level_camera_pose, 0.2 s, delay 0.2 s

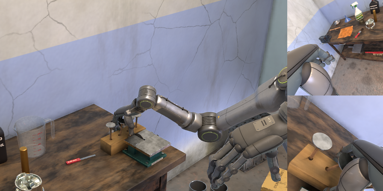R -51 1002 1587, 0 100 0, -72 0 69, 68, tips 18 13 148, 25 99 149, 5 99 150, -15 99 145, -33 94 130. L 242 567 745, 0 100 0, 100 0 2, 114, tips 18 13 147, 25 -124 148, 5 -124 149, -15 -125 145, -33 -123 122. Camera 1057, 2 46 89, 100 -4 0
R487751647500600500428500569068t500500500i500500500m500500500r500500500l500500500 L560642436500600500600500502114t500500500i500500500m500500500r500500500l500500500

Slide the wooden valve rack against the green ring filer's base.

R487746647499600501428499569080t500494500i500505500m500505500r500507500l500511500
